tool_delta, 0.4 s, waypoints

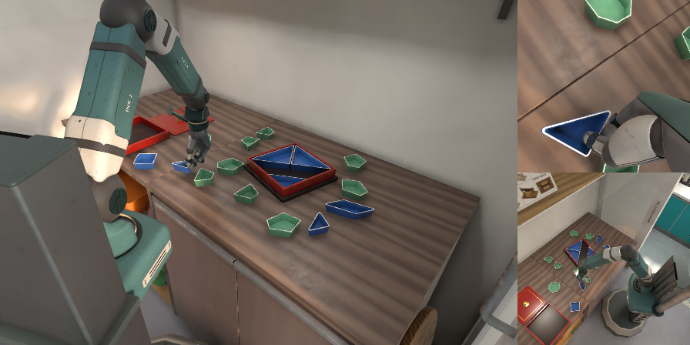R -212 592 915, -33 80 -50, 44 60 67, 0, tips 34 52 119, 20 51 123, 5 41 65. Base. Camera 640, 1 56 83, 100 -1 0

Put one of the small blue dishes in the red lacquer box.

R445490439501538552500t492507497i500498498m500501500
